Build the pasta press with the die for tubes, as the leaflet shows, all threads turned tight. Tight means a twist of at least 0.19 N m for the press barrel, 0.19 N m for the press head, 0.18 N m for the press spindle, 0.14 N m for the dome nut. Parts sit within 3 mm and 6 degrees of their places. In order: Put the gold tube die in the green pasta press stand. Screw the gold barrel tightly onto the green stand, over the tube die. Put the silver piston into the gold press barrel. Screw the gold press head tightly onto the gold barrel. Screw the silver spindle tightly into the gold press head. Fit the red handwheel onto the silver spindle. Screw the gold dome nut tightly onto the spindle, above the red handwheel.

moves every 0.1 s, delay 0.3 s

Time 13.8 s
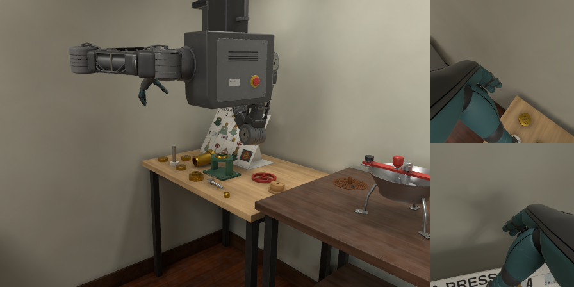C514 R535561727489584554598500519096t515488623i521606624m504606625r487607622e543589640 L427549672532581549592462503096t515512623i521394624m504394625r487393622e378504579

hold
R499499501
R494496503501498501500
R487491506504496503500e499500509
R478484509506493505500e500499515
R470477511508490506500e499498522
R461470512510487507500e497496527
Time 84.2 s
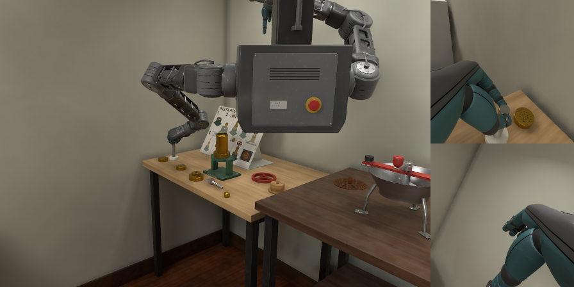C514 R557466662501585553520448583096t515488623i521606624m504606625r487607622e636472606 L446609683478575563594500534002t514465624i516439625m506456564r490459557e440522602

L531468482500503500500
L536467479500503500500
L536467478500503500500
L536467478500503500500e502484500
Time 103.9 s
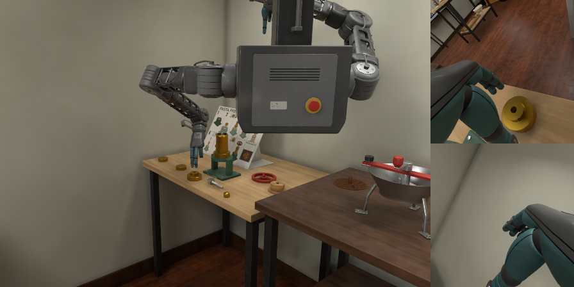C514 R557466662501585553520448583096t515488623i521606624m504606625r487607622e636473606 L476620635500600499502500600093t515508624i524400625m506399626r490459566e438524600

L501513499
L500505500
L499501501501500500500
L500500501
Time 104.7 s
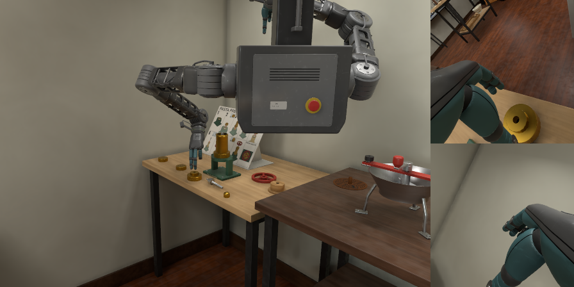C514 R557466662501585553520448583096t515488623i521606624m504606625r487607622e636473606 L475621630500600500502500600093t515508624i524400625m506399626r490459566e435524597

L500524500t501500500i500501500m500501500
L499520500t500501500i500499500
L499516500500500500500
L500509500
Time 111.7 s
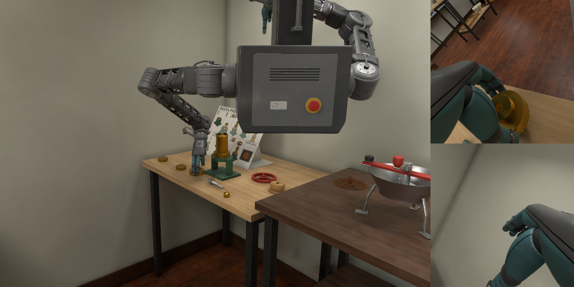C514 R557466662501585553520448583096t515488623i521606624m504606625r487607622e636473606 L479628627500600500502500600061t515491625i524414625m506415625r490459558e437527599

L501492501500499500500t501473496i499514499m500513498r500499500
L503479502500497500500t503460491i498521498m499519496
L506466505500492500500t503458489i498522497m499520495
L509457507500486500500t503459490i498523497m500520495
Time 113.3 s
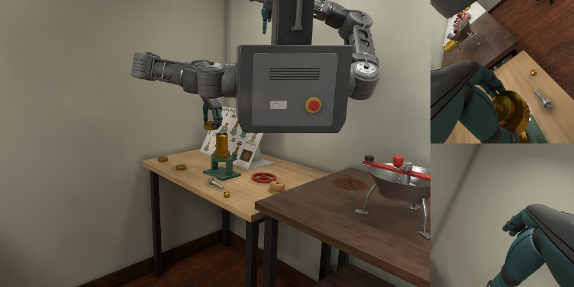C514 R557466662501585553520448583096t515488623i521606624m504606625r487607622e636473606 L496576640499600500437500578062t515492624i524415625m506415625r490457556e432511592

L508516505501496500500t502468494i499517498m501515497r500500499
L502513501t502473496i499514499m501512498
L500507501t501478498i499512500m500510499
Lt501482498i498510500m500508499
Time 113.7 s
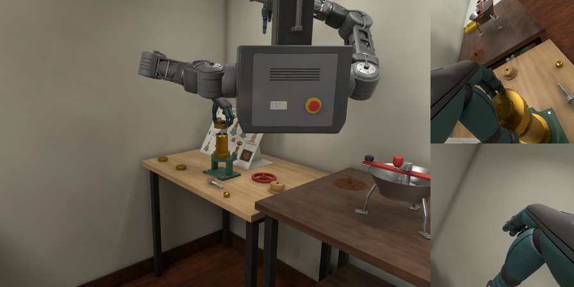C514 R557466662501585553520448583096t515488623i521606624m504606625r487607622e636473606 L507578647499600500425500566061t515491624i524415625m506415625r490457556e437510598

Lt501484499i499509500m500508499
Lt501481498i499511499m500509499
Lt502473496i499515499m500513498
L500501500t503463492i498519497m500517496
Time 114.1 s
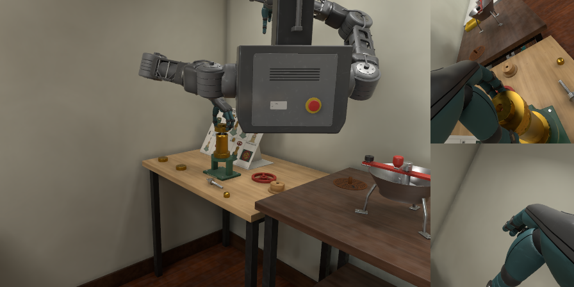C514 R557466662501585553520448583096t515488623i521606624m504606625r487607622e636473606 L507581647500600500425499566062t515491624i524414626m506415625r490457556e438511599

L500504500499500500500t503462492i498519498m500517496
L500506500t503464493
L500505500t503467494i498518498m500515497
L500504500t502470495i498515499m500513498
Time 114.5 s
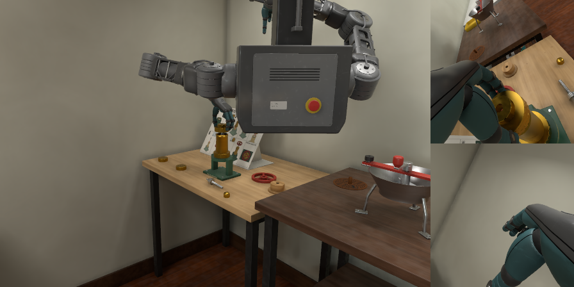C514 R557466662501585553520448583096t515488623i521606624m504606625r487607622e636473606 L507582647500600500425500566061t515491624i524415625m506416625r490457555e438511599

L500502500t502475496i498513499m500511498
L500502500t502478497i499511499m500510498
L500502500t502480498m500509499
L500502500t501481498i499511499
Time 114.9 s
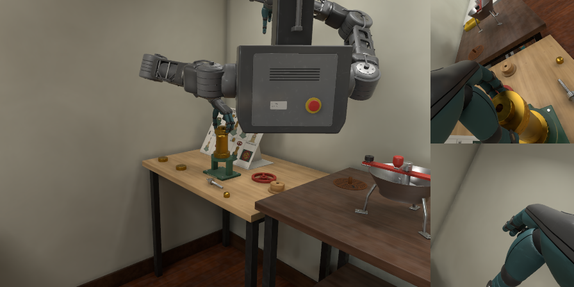C514 R557466662501585553520448583096t515488623i521606624m504606625r487607622e636473606 L507584647500600499425500566061t515491624i524415625m506415625r490457555e438512600

L500502500t501480498
L500502500t501478498
Lt502473496i499514499m500512498
Lt502469495i499516499m500514497
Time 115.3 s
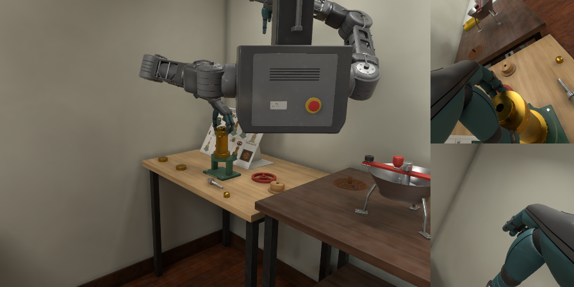C514 R557466662501585553520448583096t515488623i521606624m504606625r487607622e636473606 L507585647500600500425500566062t516492624i524415625m506415625r490457555e438513600

Lt503468495i498517499m500515497
hold
L500500500500512500500t503469495
L500500500500533500500
L500500500500548500500
L501500500500552501500e534494526
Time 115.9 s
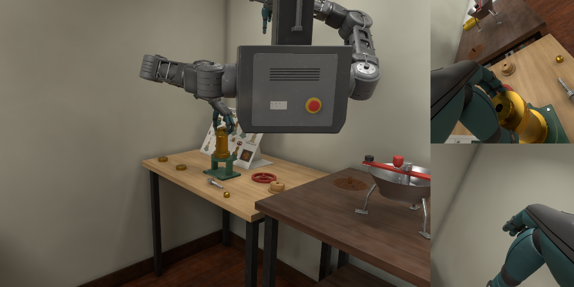C514 R557466662501585553520448583096t515488623i521606624m504606625r487607622e636473606 L508586647500600500425500566061t515491624i523415625m506415625r490457555e438513600

L501499500500553501500
L500499500500553501500
L500499500500552500500t501470495m501514498
L500499500500552500500
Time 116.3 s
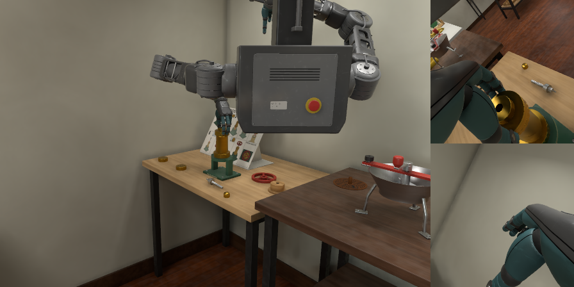C514 R557466662501585553520448583096t515488623i521606624m504606625r487607622e636473606 L508586647500600500477500597061t515491625i523415625m505416625r490457555e449513609

L501499500500553500500e514484505
L501499500501553500500e512475502
L500499499501552500500t501471495i499516498m500513497
L500499499500552500500t500472495e497482494
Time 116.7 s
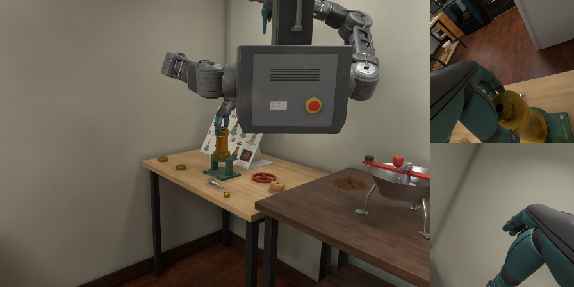C514 R557466662501585553520448583096t515488623i521606624m504606625r487607622e636473606 L508586646500600500553500585061t515491625i523415625m506415626r490457555e458510615

L500499500500553500500t500473496i499515499
L500499499500553500500
L500499499500552500500t501475496i499514499m501512498e476494484
L500499499500552500500
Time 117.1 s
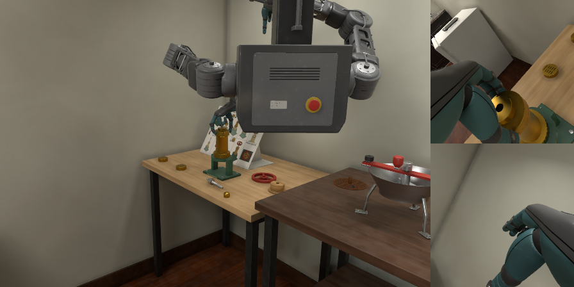C514 R557466662501585553520448583096t515488623i521606624m504606625r487607622e636473606 L508586646500600500597500523061t515491624i524414625m506415626r490457555e461502614

L500499499500553499500
L500499499500553499500e455513465
L500499499500553499500e450526458
L500499499500553499500e454527453
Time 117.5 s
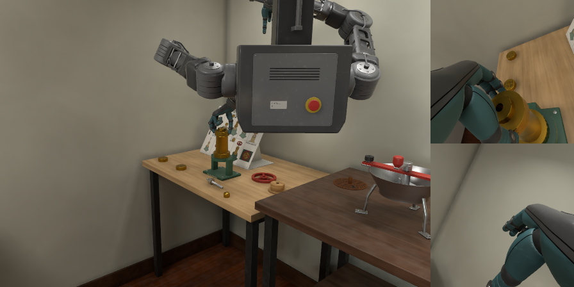C514 R557466662501585553520448583096t515488623i521606624m504606625r487607622e636473606 L507586646500600500585500447061t515491624i524414625m506415626r490457555e451498607

L499499500500551500500
L499499500500547499500
L500498500500540499500t501477497
L500498500500524498500
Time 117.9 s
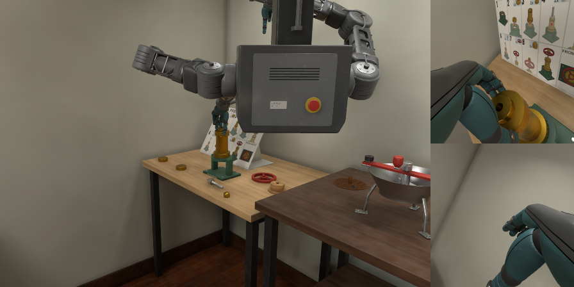C514 R557466662501585553520448583096t515488623i521606624m504606625r487607622e636473606 L507586646500600499521499402061t515490624i524414625m507414626r490457555e432506591

L500498500500508498500
hold
hold
L500499499t501483499i499511500m500510499
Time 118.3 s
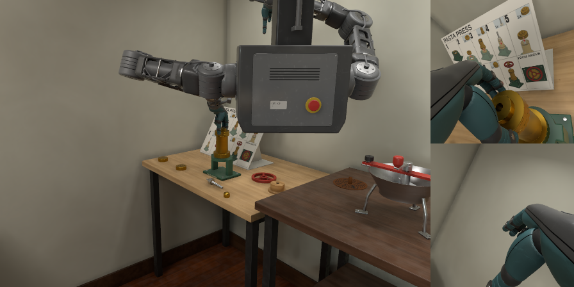C514 R557466662501585553520448583096t515488623i521606624m504606625r487607622e636473606 L507586646500600500465500406061t515490624i524414625m507414626r490457555e424510578

Lt500495500i500503500m500503500
Lt500501500i500499500m500499500
Lt500503500i500497500m500497500
Lt500506500i500495500m500495500r500500501
Lt501511500i499491500m500491500r500502505
Lt501508500i499494500m500493499r500501505
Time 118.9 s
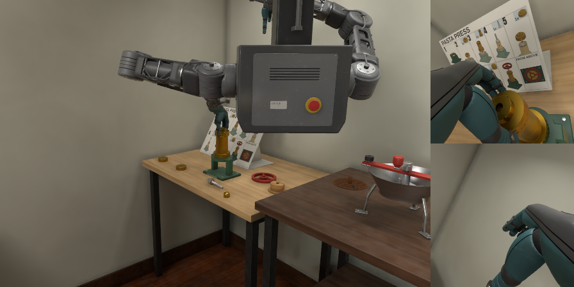C514 R557466662501585553520448583096t515488623i521606624m504606625r487607622e636473606 L507586646500600500465500406064t514491624i524412625m506412626r490457555e423510578

Lt501504500i499499500m500498499r500501505
L500500500500495500500i500503500m500502500r500501506
L500500500499477500500t500499500e505510512
L501500499499458500500m500501500r500501504
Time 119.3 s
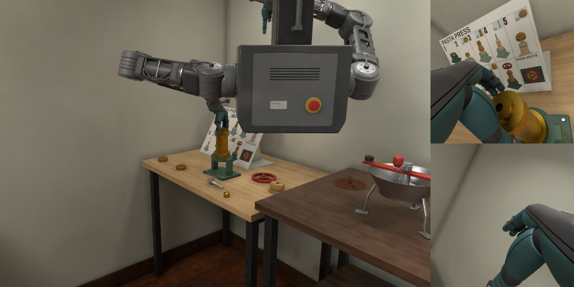C514 R557466662501585553520448583096t515488623i521606624m504606625r487607622e636473606 L507586646501600500465500406082t515501625i524404625m506404626r490459560e423510577

L502500499500449500500
L502499501501446501500
L502500501500446501500
L502500500500446501500e542496544
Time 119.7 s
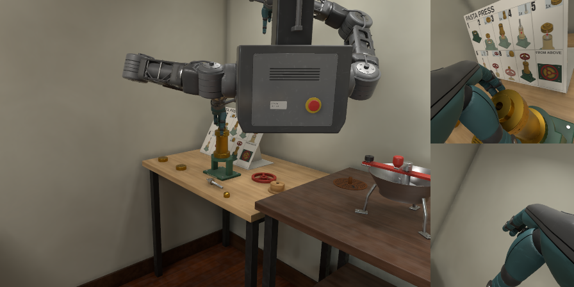C514 R557466662501585553520448583096t515488623i521606624m504606625r487607622e636473606 L507586645501600499507499400079t515500625i524407625m506406626r490460566e426512583

L501500500500446501500
L502499501500446501500e540491531
L502500501499446500500e540480525
L501499502500445500500
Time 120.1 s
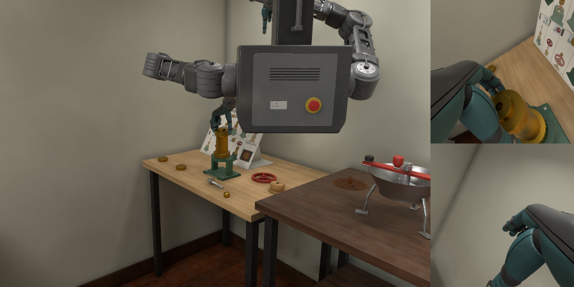C514 R557466662501585553520448583096t515488623i521606624m504606625r487607622e636473606 L508586646501600500576499435078t515500625i524407625m506406625r490460566e441511602

L500500502500445500500
L500501500499446500500
L500500501500447500500
L500500502500447500500
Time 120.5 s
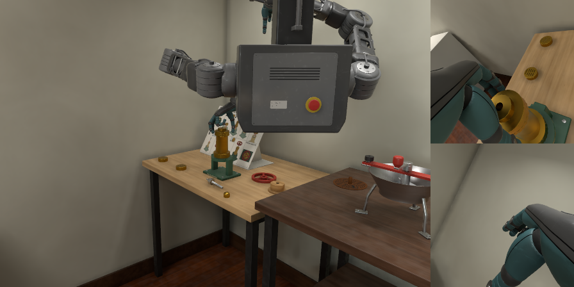C514 R557466662501585553520448583096t515488623i521606624m504606625r487607622e636472606 L508586646501600501599499512078t515500625i524407625m506406625r490460566e456507613

L499500501500446500500e495507498
L499500501500446500500
L499499501500446500500
L498500501500447500500
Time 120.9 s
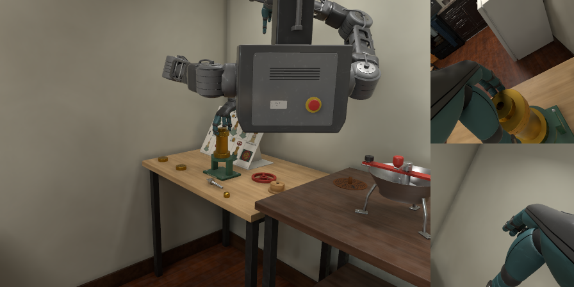C514 R557466662501585553520448583096t515488623i521606624m504606625r487607622e636472606 L509586646500600500560500580078t515500625i524407625m506406625r490460566e458514615

L498501501500447500500
L499500500500446499500
L499500499500446499500
L498500499500447500500e465498466
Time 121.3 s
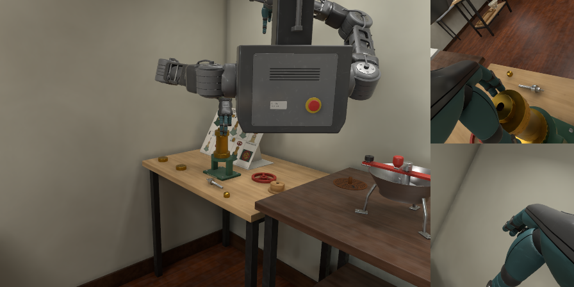C514 R557466662501585553520448583096t515488623i521606624m504606625r487607622e636473606 L508586647499600500484500599078t515500625i524407625m506406625r490460566e451517611

L499500499501447500500
L499500499501447499500
L499501499501448499500
L499501499501450500500
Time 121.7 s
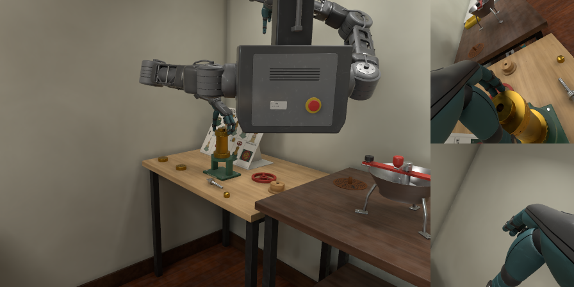C514 R557466662501585553520448583096t515488623i521606624m504606625r487607622e636473606 L508586647499600499418499557078t515500625i524407625m506406625r490460566e437518599

L500500498500456499500
L501500498500462499500e489494478
L501501499500465500500
L501500500501476499500
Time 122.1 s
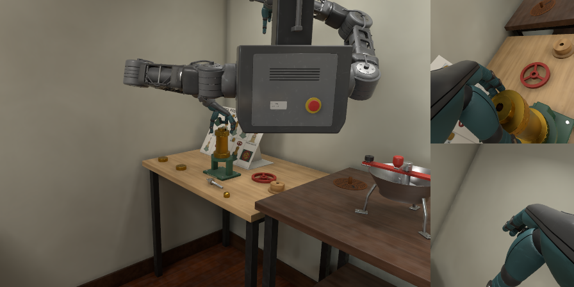C514 R557466662501585553520448583096t515488623i521606624m504606625r487607622e636473606 L507586647499600500401499484078t515500625i524407625m506406625r490460566e426517583

L501500499500490499500
hold
Lt500499500i500502500m500502500
Lt500489500i500511500m500512500
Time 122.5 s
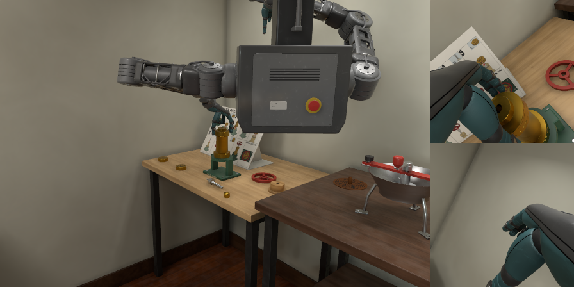C514 R557466662501585553520448583096t515488623i521606624m504606625r487607622e636473606 L507586646500600500417500445078t515500625i524407625m506406625r490460566e422516576

Li500511500
Lt500497500i500499500m500501500
Lt500494500i500501500m500502499r500500499
Lt501482499i499507500m500507499r500500497
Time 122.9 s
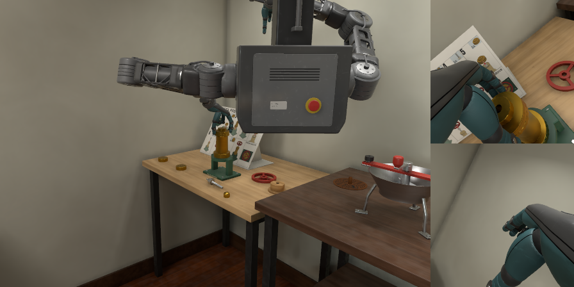C514 R557466662501585553520448583096t515488623i521606624m504606625r487607622e636473606 L508586646500600499417500445067t515495625i524413626m506413625r490460566e422516576

Lt501471497i499515499m500514498
L500500500500510500500r500500497
L500500501500524500500t501471495i499515498m500516497r500500497
L500500501500532500500
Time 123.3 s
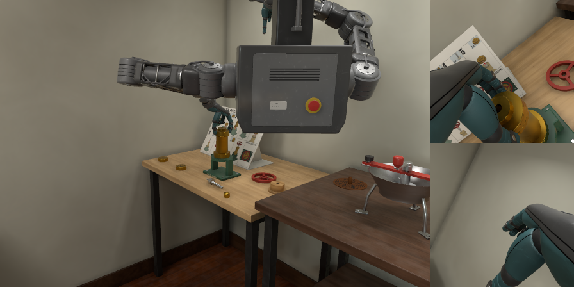C514 R557466662501585553520448583096t515488623i521606624m504606625r487607622e636473606 L507586646500600499417500445062t515492625i524414626m506414625r490460564e422516576

L500500500500538500500t501471495r500500497
L500500500501545500500r500499497
L500500500500549500500
L500500500500551500500
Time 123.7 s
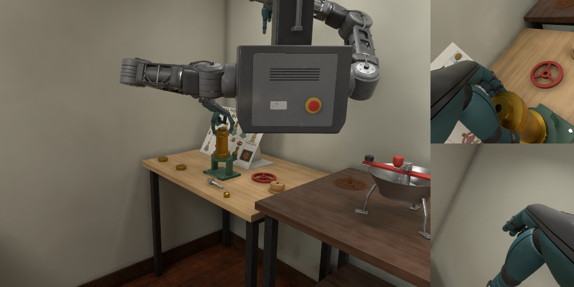C514 R557466662501585553520448583096t515488623i521606624m504606625r487607622e636473606 L507586646500600499403500478061t516491625i524416625m506415625r490460561e424516579

L500500501500551500500r500499498
L500500500500551500500
L501500500500552500500
L501500500500552500500i499514499r500499499e533497530
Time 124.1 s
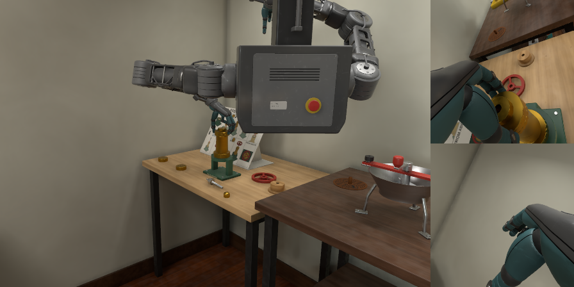C514 R557466662501585553520448583096t515488623i521606624m504606625r487607622e636473606 L507586646500600500413500549061t516491625i524416625m506415625r490459558e432518593

L501500500500552500500
L501500500501552501500t500472496m499514498
L501500500501551501500e525490516
L501500499501551501500e524478513
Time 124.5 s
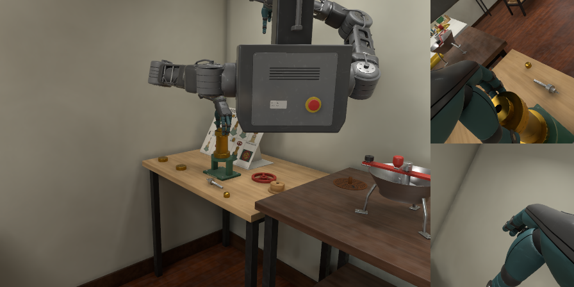C514 R557466662501585553520448583096t515488623i521606624m504606625r487607622e636472606 L507586646501600499471501596061t516492625i524416625m507415625r490458556e445519606

L501500500500552501500e521473509
L501500500500552501500t498473496i498512499m500513498e517471505
L500500499501552500500
L500500499501552500500e503482498
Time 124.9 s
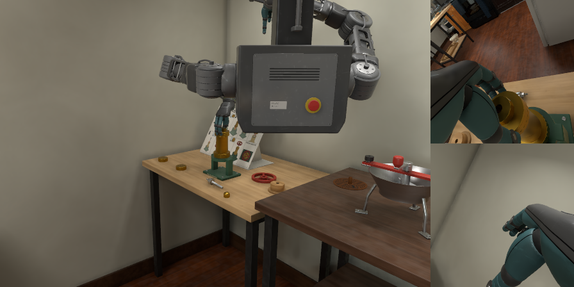C514 R557466662501585553520448583096t515488623i521606624m504606625r487607622e636473606 L507586646501600499545500589061t517492625i524416625m506416625r490457556e456514614

L500500499501552500500t497472495i499513499
L500500499501552500500
L500500499501552500500
L500500499501552500500
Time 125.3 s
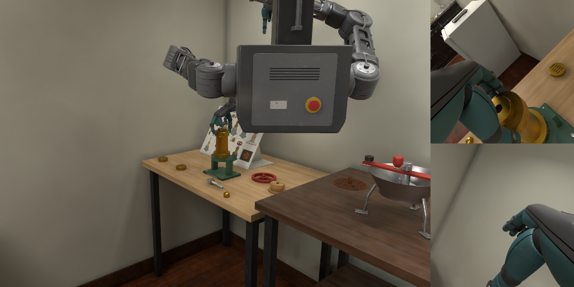C514 R557466662501585553520448583096t515488623i521606624m504606625r487607622e636473606 L507587646500600499595500533061t517492625i524416625m506415625r490457556e461505615

L500500499500552500500t497474496i499512499
L500499499500552499500t498477497i499511499m500512497
L500499498501539499500t497478498i499510500m500511498
L500499498501518499500t498480498
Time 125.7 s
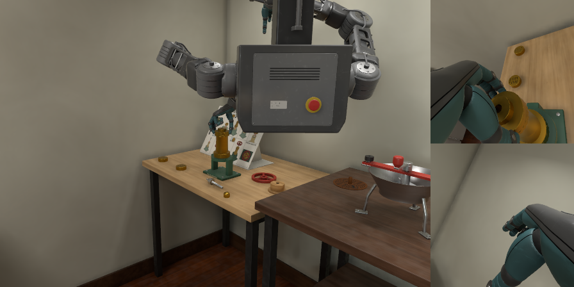C514 R557466662501585553520448583096t515488623i521606624m504606625r487607622e636472606 L507587646500600499591500458061t516491624i524416625m506415625r490457556e455500610

Lm500511498
Lt498476497i499512499m500513498
Lt499473496i498513499m500514497
Lt499487499i499506500m500507499
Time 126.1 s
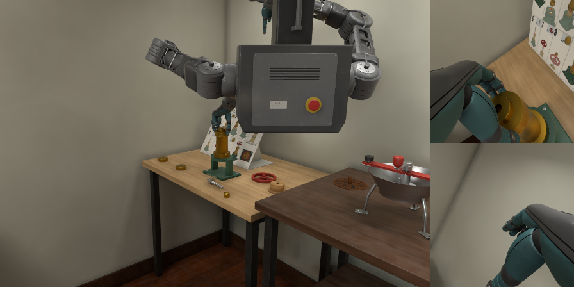C514 R557466662501585553520448583096t515488623i521606624m504606625r487607622e636473606 L508587646499600499564500423061t515491624i524415626m506415625r490457556e446498603

Lt500501500i500499500m499500500
Lt500503500i500497500m500498500
Lt500505500i500496500m500496500
Lt499509500i500492500m500492500r500501503
Lt500507500i499493500m500492500r500501505
Lt500504500i499496500m500496500r500501505
Li499500500r500501506
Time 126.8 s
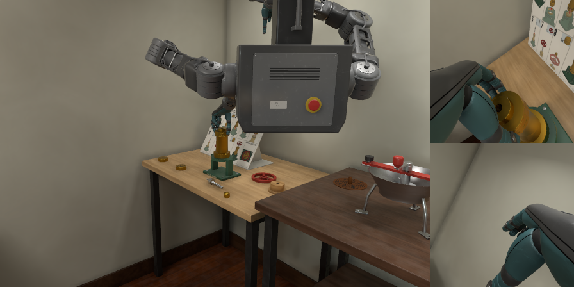C514 R557466662501585553520448583096t515488623i521606624m504606625r487607622e636472606 L507586646500600499564499423067t516494624i524412626m507412625r490457556e445498603

L500500500500487500500t500499500m500502500r500501505
L500500501500467500500r500501504
L501499501500453500500m500501500
L501499500500449500500
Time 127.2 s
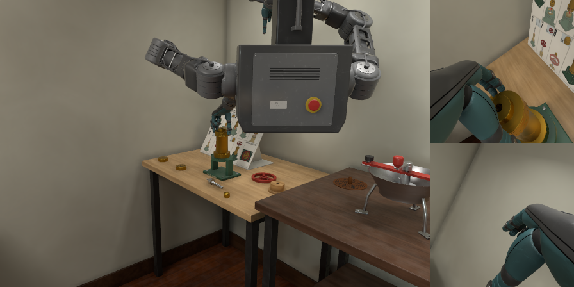C514 R557466662501585553520448583096t515488623i521606624m504606625r487607622e636472606 L507586646500600499564499423080t515501624i524406626m507405625r490459562e445498603

L501500500500449501500e523510517
L500500500500449501500
L500500501500449500500
L500501500499449500500e511502506
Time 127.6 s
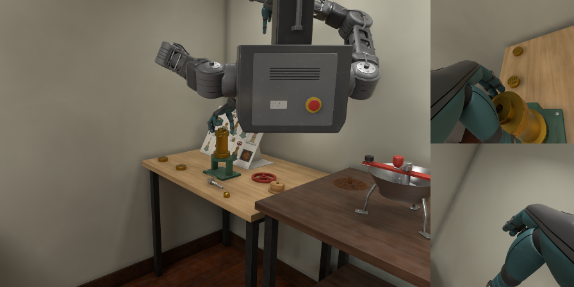C514 R557466662501585553520448583096t515488623i521606624m504606625r487607622e636472606 L507586646501600499597499474078t515500624i523407626m507407625r490460566e455502611

L500500500500449500500
L500499501500449500500e497503499
L499501500500449500500
L499500500500449500500
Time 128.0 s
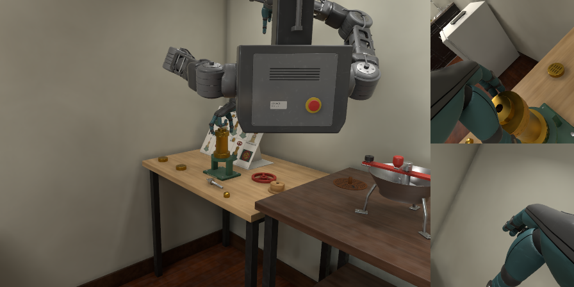C514 R557466662501585553520448583096t515488623i521606624m504606625r487607622e636473606 L508587646500600499587501548078t515500624i523407626m507407625r490460566e461505615

L499500500500449500500
L499500500500449500500
L499500500500449500500
L500500499500450500500
